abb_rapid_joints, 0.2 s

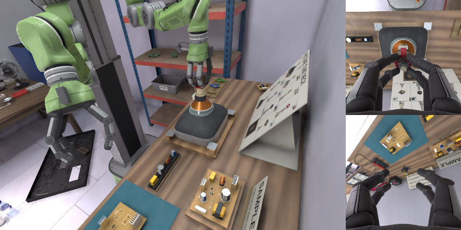R joints 36 -2 36 99 44 -126 -46, 486 -493 288, 43 -31 -85, 59 81 0, 60, tips 18 -38 147, 18 38 147, -18 38 147, -18 -38 147. L joints -28 18 62 25 48 -132 -16, 549 -50 242, -1 0 -100, 4 100 0, 14, tips 20 13 147, 18 -17 147, -18 -15 146, -18 16 146. Torso joints 782. Base. Camera 813 -612 557, -48 65 -59, 85 51 -13
T_ROB_R: MoveAbsJ [36.1,-2.3,36.2,99.2,44.2,-125.5,-45.7], vmax, fine, tool0;
T_ROB_R: g_MoveTo 59.6;
T_ROB_R: Set_thumb [18.4,-37.8,147.1];
T_ROB_R: Set_index [18.4,37.8,146.7];
T_ROB_R: Set_middle [-18.4,37.9,146.7];
T_ROB_R: Set_ring [-18.4,-37.9,146.7];
T_ROB_L: MoveAbsJ [-27.9,18.1,61.7,24.6,48.3,-132.2,-16.0], vmax, fine, tool0;
T_ROB_L: g_MoveTo 13.6;
T_ROB_L: Set_thumb [19.6,13.1,146.5];
T_ROB_L: Set_index [18.4,-16.5,146.9];
T_ROB_L: Set_middle [-18.4,-15.1,146.1];
T_ROB_L: Set_ring [-18.4,15.7,146.5];
Set_torso [781.7];
Set_base [0.0,0.0,0.0];

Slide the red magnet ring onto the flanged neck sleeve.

T_ROB_R: g_MoveTo 59.3;
T_ROB_R: Set_index [18.4,37.5,147.1];
T_ROB_R: Set_middle [-18.4,37.6,146.6];
T_ROB_R: Set_ring [-18.4,-37.6,146.6];
T_ROB_L: MoveAbsJ [-27.8,17.7,61.1,25.1,47.7,-131.3,-16.7], vmax, fine, tool0;
T_ROB_L: g_MoveTo 0.5;
T_ROB_L: Set_thumb [18.6,7.5,144.5];
T_ROB_L: Set_index [18.4,-7.5,144.0];
T_ROB_L: Set_middle [-18.4,-7.6,143.3];
T_ROB_L: Set_ring [-18.4,7.1,143.1];
Set_base [-0.1,0.0,0.0];
